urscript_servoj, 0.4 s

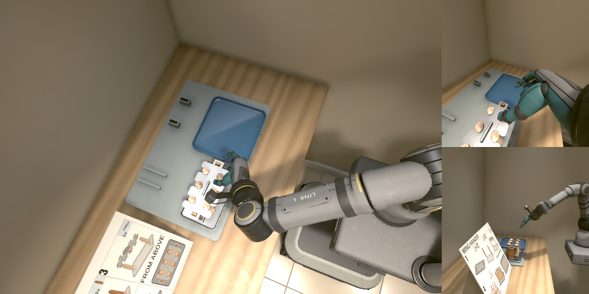R joints -41 19 -8 100 -53 69 163, 516 118 215, 62 -2 -79, -4 -100 0, 42, tips 13 2 104, 13 77 105, 6 37 62. Torso joints 576. Base. Camera 381 303 964, 20 -30 -93, -93 -37 -8
servoj([-0.7137, 0.3261, -0.1357, 1.7475, -0.9315, 1.2001, 2.8417])
rq_move(123)
set_thumb([0.013, 0.002, 0.104])
set_index([0.013, 0.077, 0.105])
set_middle([0.006, 0.037, 0.062])
set_torso([0.576])
set_base([0.000, 0.000, 0.0000])

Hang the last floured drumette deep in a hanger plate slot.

servoj([-0.7154, 0.3174, -0.1347, 1.7447, -0.9287, 1.2114, 2.8332])
rq_move(124)
set_thumb([0.013, 0.003, 0.104])
set_middle([0.006, 0.037, 0.061])
